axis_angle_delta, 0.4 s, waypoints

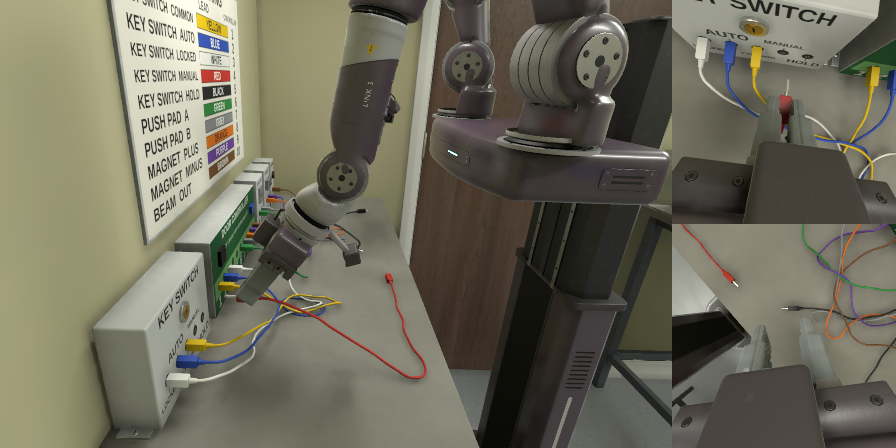R 281 -187 258, 17 34 -92, 86 -50 -2, 31. L 472 236 120, 58 -2 -82, -3 -100 1, 11. Base. Camera 364 727 419, -2 -93 -36, -100 1 4

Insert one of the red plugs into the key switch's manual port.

right position: -0.1 -0.1 -0.1
left position: 1.2 0.4 0.0; rotation: 0.41 -0.32 0.85 0.7; gripper: 0.0
base: 0.0 0.0 0.0
